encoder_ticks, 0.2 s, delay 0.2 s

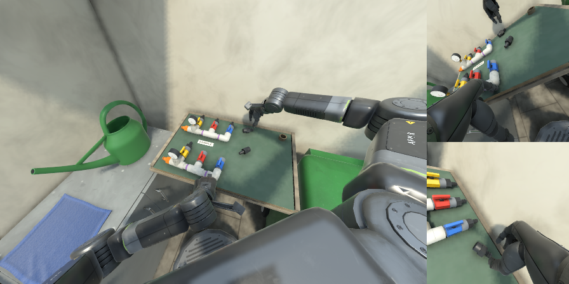R joints 86 69 -102 94 58 -47 52, 522 -420 98, 0 1 -100, 98 -19 0, 21, tips 15 22 125, 15 72 125, 6 43 74, -10 40 66, -22 39 60. L joints 32 8 -80 123 2 -99 59, 258 -90 39, 0 0 -100, -90 44 0, 96, tips 15 12 123, 24 -105 125, 6 -106 125, -10 -40 66, -21 -39 60. Torso joints 372. Base. Head -20 49. Camera 65 -30 600, 61 -23 -76, -35 -94 0
3022,2833,890,3119,2707,1515,2639,21,15,22,125,15,72,125,6,43,74,-10,40,66,-22,39,60,2409,2142,1143,3447,2066,919,2718,96,15,12,123,24,-105,125,6,-106,125,-10,-40,66,-21,-39,60,372,0,0,2048,1815,2611

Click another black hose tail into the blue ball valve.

3032,2829,878,3109,2700,1513,2657,21,15,22,125,15,71,125,6,43,75,-10,40,66,-21,39,60,2410,2141,1144,3448,2067,917,2717,96,15,11,123,23,-106,124,6,-107,125,-10,-40,66,-21,-39,60,371,0,0,2048,1815,2611
